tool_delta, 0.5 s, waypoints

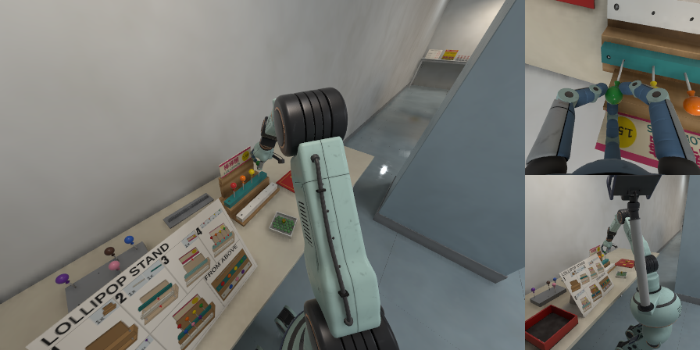R -16 499 703, -21 89 41, -87 2 -49, 20, tips 0 -17 146, 17 10 146, -16 9 146. Base. Camera 670, 0 63 77, 100 0 0

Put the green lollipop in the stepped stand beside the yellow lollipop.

R505499511500501500485t500510496i488493494m513493494
